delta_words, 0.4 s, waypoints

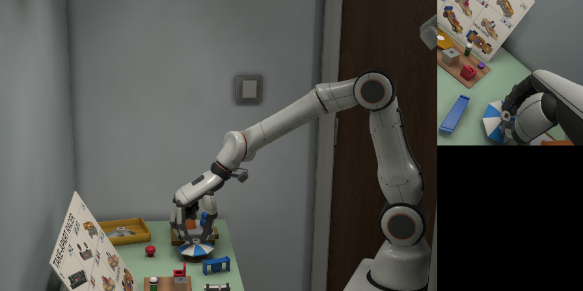R -64 758 1771, 0 100 -1, -98 0 -19, 20, tips 21 39 177, 34 81 178, 9 81 178, -14 57 94, -30 55 84. Camera 1581, 0 26 96, 100 -1 0

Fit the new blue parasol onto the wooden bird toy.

R right 1 down 2 tipaway 0 close 17t501511498i499497500m499496498r500501497l500500498
